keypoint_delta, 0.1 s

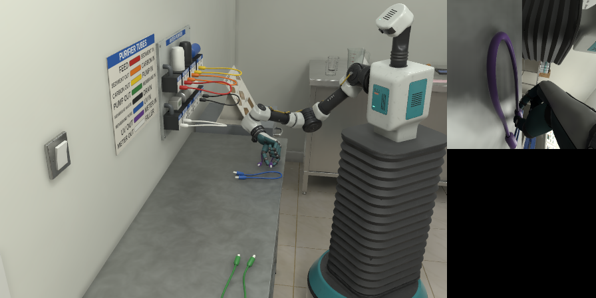R 209 835 1758, -11 59 -80, 99 0 -14, 2, tips 15 34 123, 19 59 124, 7 44 66, -10 40 59, -21 40 54. Base. Camera 1668, 0 40 92, 100 0 0

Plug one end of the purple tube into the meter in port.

R500501501504501499495501500t504530486i503471484m500500498r500501499l500501499 B500500500
